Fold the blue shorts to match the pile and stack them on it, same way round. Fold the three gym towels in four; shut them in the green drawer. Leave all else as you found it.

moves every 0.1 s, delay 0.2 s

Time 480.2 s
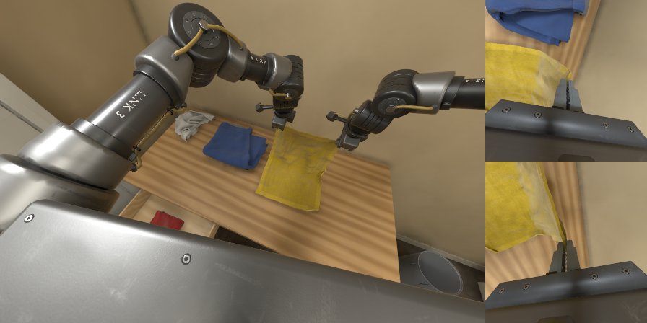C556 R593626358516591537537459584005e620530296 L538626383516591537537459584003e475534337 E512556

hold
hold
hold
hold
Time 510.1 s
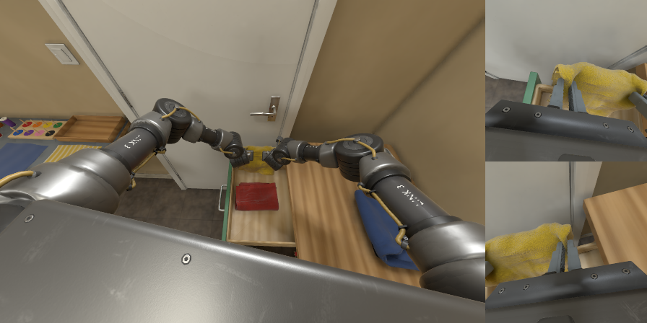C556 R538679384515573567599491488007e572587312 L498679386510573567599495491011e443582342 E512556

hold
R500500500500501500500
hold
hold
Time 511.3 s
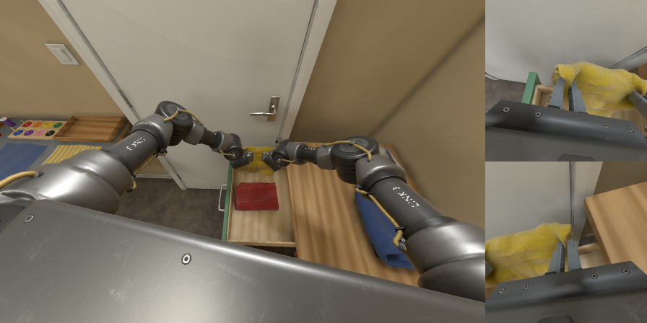C556 R538681385515573567599491488007e570588312 L498681387510573568599495491011e444584341 E512556

hold
hold
hold
hold
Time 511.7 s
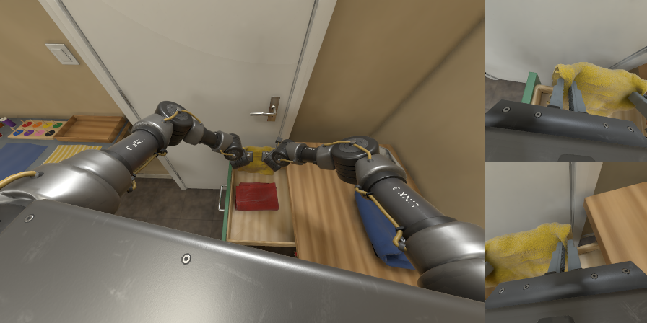C556 R538681385515573567599491488007e570588312 L498681387510573568599495491011e444584341 E512556

hold
hold
hold
hold
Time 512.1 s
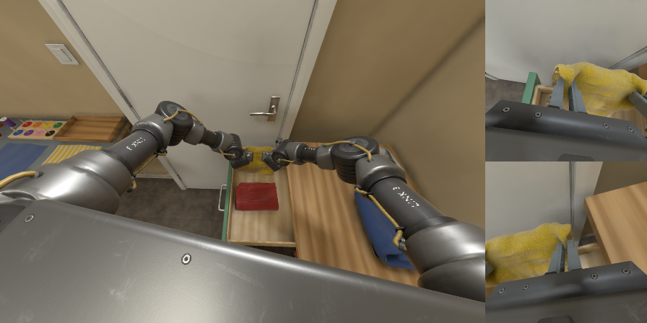C556 R538681385515573567599491488007e570588312 L498681387510573568599495491011e444584341 E512556

hold
hold
hold
hold
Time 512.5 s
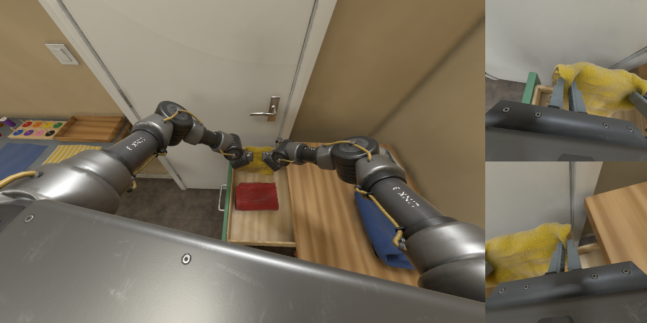C556 R538681385515573567599491488007e570588312 L498681387510573568599495491011e444584341 E512556

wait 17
R500501501 L500501501
R500503503501501500500 L500503503501500500500
R500506504502501500500 L500506504
R500507504502501499500 L500507504502500500500
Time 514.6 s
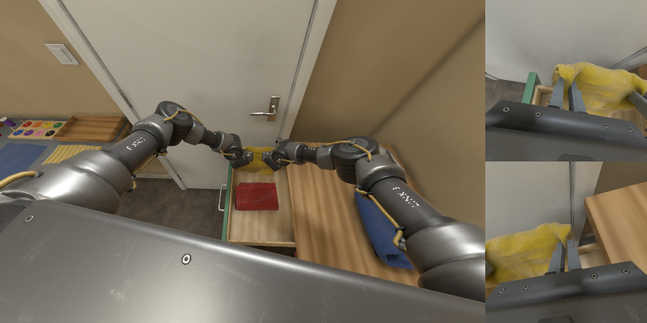C556 R538681385515573567599491488007e570588312 L498681387510573568599495491011e444584341 E512556

R500508503502501499500 L500508504503500500500
R500508502502500500500 L500508502e500510496
R500509498502500500500 L499509498502500500500e496510496
R500508495502501500500 L499508495e495511496
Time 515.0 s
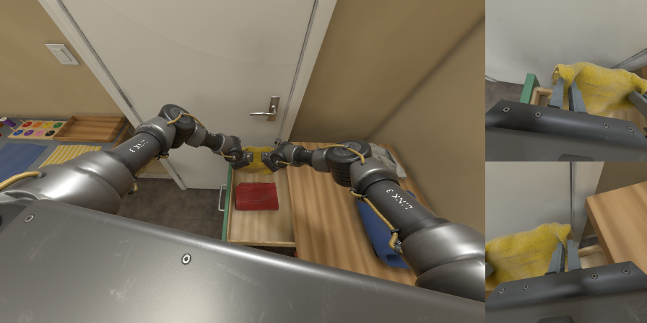C556 R538684387516571569599491486007e567591311 L498684389510571570599495491011e445586340 E512556

R499506489e508509494 L499506490
R500505484501500500500 L499505484501500500500
R501503480 L500503480
R499502478 L500502478
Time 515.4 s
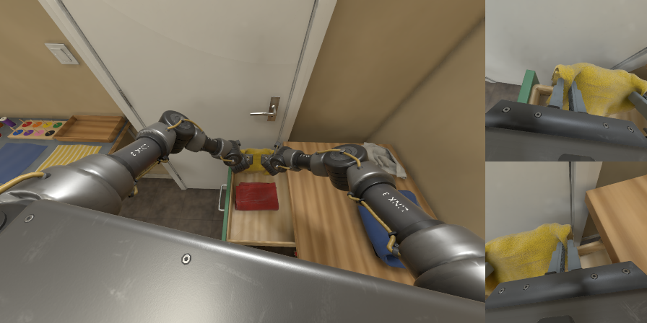C556 R538687384516569570599491486007e570595308 L498687386510570571599495491011e444590338 E512556

R499502478 L499502478
R498503478 L498503477
R499503479501501500500e507501498 L499503478501500500500
R499503480 L499503480
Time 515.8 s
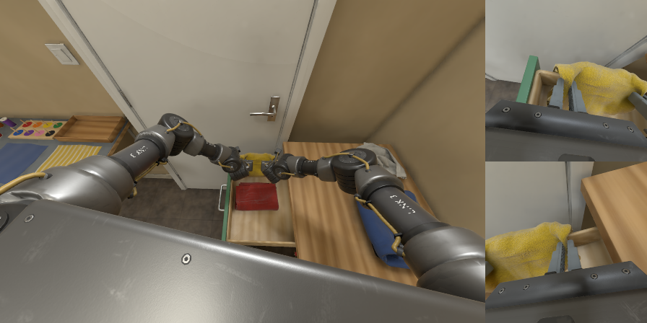C556 R537688376516569571599491486007e573596308 L498688378510569571599495490011e442592338 E512556

R500503483 L499503483501500500500
R500504485501500500500 L499503485
R500503488 L500503488
R500503490 L500503491
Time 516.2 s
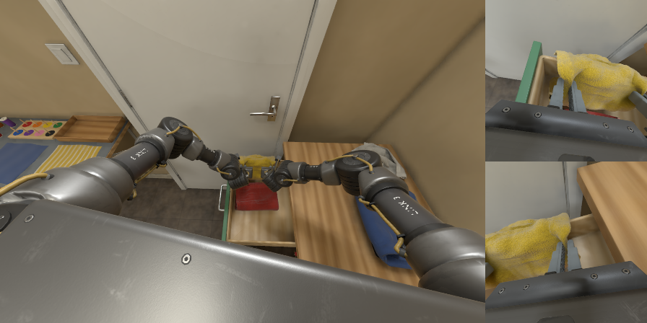C556 R537690367516568571599492486007e577597306 L497690369510568572599495490011e442595337 E512556

L500501495
hold
hold
hold
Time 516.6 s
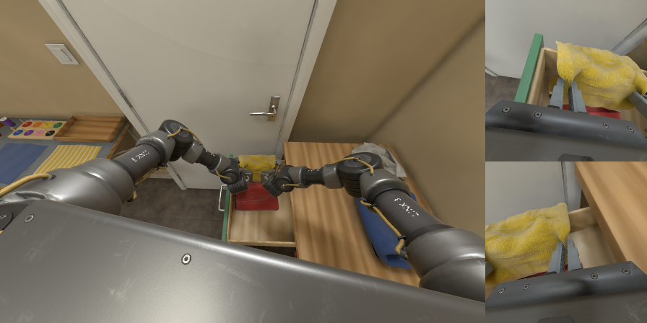C556 R537691364516568572599492486007e578598306 L497691366510568572599495490011e441596336 E512556

hold
hold
hold
hold
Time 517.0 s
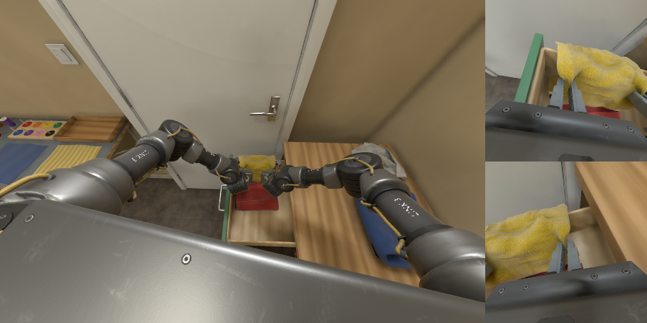C556 R537691364516568572599492486007e578598306 L497691366510569572599495490011e442596336 E512556

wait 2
R499502494 L500502495501500500500
R499504489 L499504489
R500505484 L499507484
R500505483 L499507483
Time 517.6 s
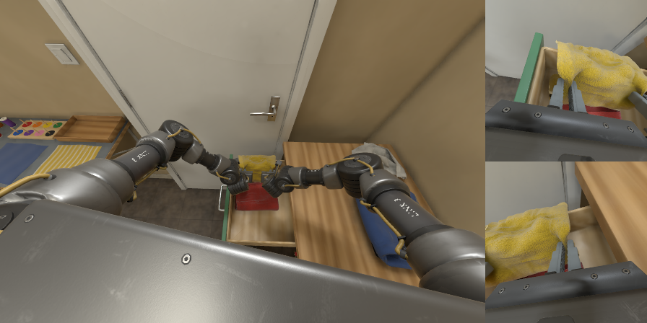C556 R537691363516568572599492486007e578598306 L497691365510568573599495490011e442596336 E512556

R500507482e500504498 L499507482
R499507481 L500507481
R499506483 L499507483
R499505485 L499505485
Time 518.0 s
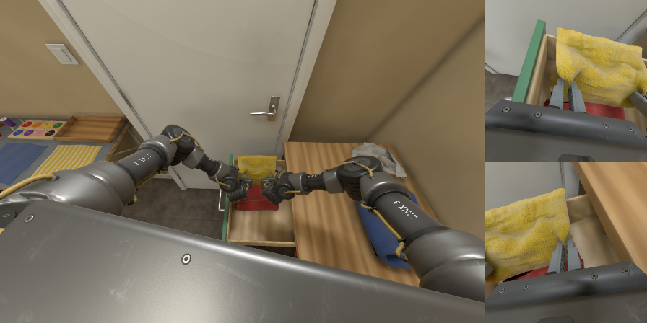C556 R537694356516568572599492486007e578599304 L497694358510568573599495490011e442599334 E512556

R501503491 L500502492
L500501496
R500500500
hold
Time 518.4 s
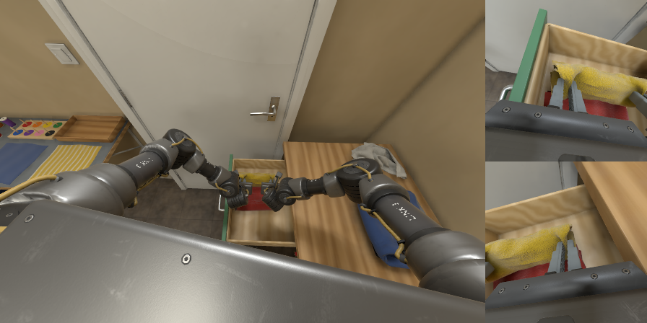C556 R536695351516568572599492486007e579601303 L497695353510568573599495490011e443602332 E512556

hold
hold
hold
hold
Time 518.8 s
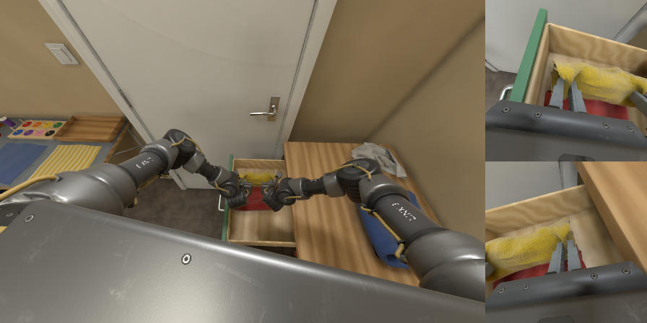C556 R536695351516568572599492486007e579601303 L497696353510568573599495490011e443602332 E512556

hold
hold
L500500500
hold
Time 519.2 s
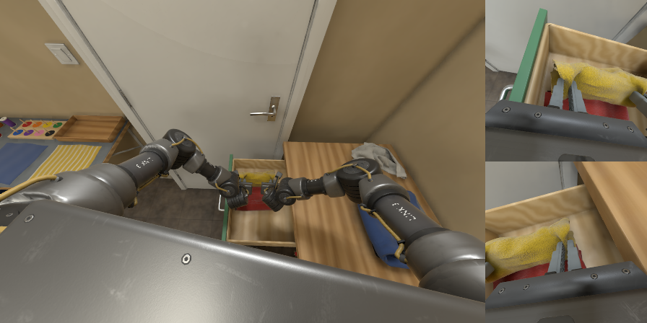C556 R536695351516568572599492486007e579601303 L497696353510568573599495490011e443602332 E512556

R500500499 L500500499
R500500498500500500506 L500500498500500500510
R501500497 L500500498
R501499498500500499518 L500498498500499500514
R500497497 L500496497
R500493496499500500507 L500493496499500500507
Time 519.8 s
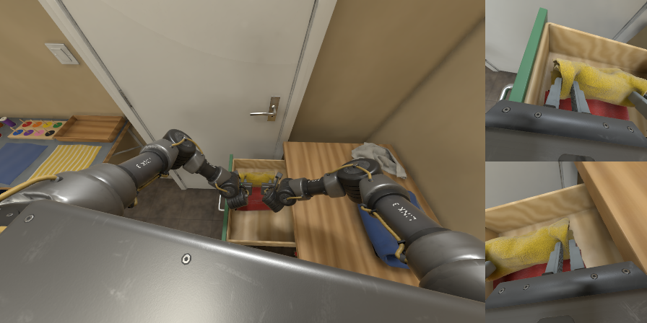C556 R537695350516568572599492486020e579601303 L497696352510568573599495490025e443602332 E512556

R500488495497500500500 L500488495498500500500
R500482495496500500504 L500481494496500500504
R500476494494500500500e520498495 L500476493494500500500
R500478496495500501500e516499494 L500478496495500500500e481502499
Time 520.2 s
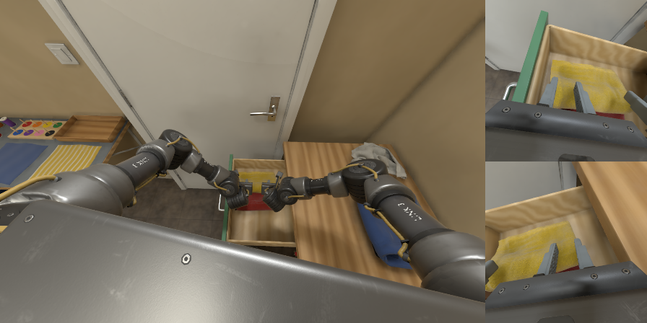C556 R536692348516570570599491487036e582601303 L497692350510570571599495491036e440602332 E512556

R499488498 Le501495503
R500498499 L501497500e517489508
Le524486509
Le526485508
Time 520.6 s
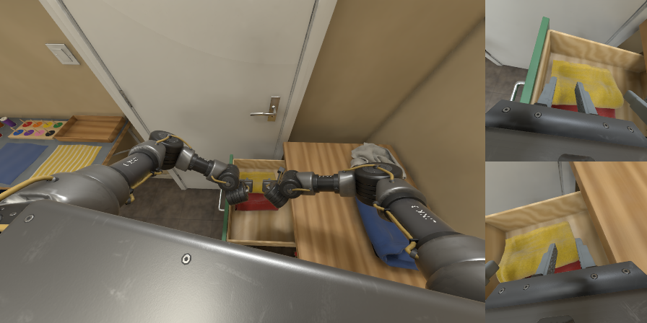C556 R537685347515573566599491487036e588601301 L497685349510573567599494491036e436601333 E512556

Le528482508
R499492499498500500503 L499492500498500500503e518483507
R498479498494500500500 L499480499494500500500e506482509
R499470500491500500500 L501469500490500501500e498478511
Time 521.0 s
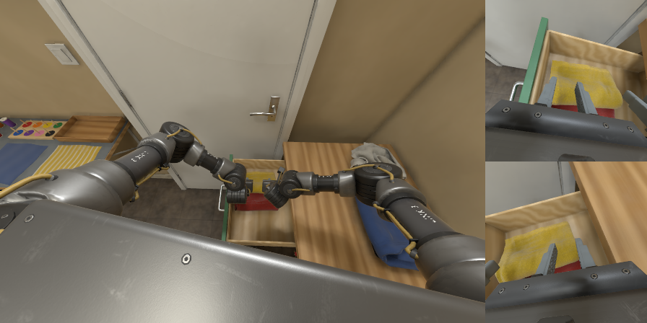C556 R536685347515574566599491487036e588601301 L496685349510573567599495491036e442597335 E512556

R501469502488500500500 L500468501487500501500e491475512
R498469504487499501500e481505503 L500469503486500501500
R493475503489499501500e481465532 L499476503488500501500
R499482503491500499500e487433547 L499483503491500500500
